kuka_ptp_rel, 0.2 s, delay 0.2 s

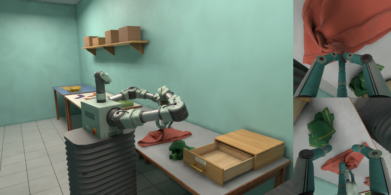R joints 121 66 -95 132 -103 111 108, 348 -275 210, 9 11 -99, -21 97 9, 59, tips 0 -38 146, 32 19 147, -32 19 147. L joints 102 -3 -101 75 -106 98 32, 501 -96 106, 1 -1 -100, 97 -25 1, 0, tips 0 11 143, 5 -4 141, -5 -3 141. Torso joints 278. Base. Camera -641 -1302 691, 62 76 -20, 77 -64 -3

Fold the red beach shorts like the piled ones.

R: GRIP(59.3)
L: PTP_REL {A1 1.44, A2 3.76, A3 0.45, A4 6.05, A5 0.28, A6 0.02, A7 -0.90}
L: GRIP(26.1)
